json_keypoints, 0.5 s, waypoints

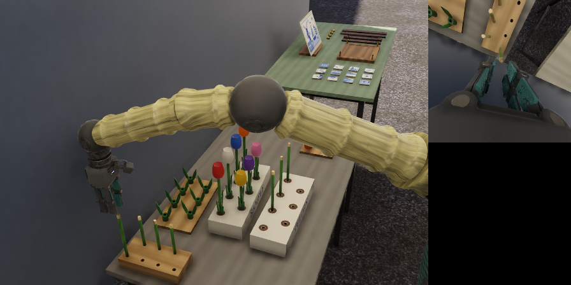R 935 -397 247, -1 0 -100, 31 95 0, 25. Base. Camera 619 574 1043, 1 -85 -53, -100 3 -5
{"arm": {"points": [936.2, -396.9, 366.6, 928.4, -417.9, 246.6, 942.2, -375.6, 246.6]}, "base": [0.0, 0.0, 0.000]}

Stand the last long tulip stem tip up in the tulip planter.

{"arm": {"points": [936.9, -398.3, 289.6, 929.7, -419.2, 169.6, 943.5, -376.9, 169.6]}}
